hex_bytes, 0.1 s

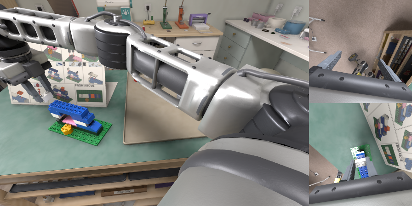R -353 271 341, 0 100 0, 32 0 95, 30. L -512 282 -250, 0 100 0, -5 0 100, 110. Base. Head -47 42. Camera 405, 0 67 74, 100 0 0

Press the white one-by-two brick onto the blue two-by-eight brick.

8067FD80D8027FB811D05800800800800800800000800800800800800
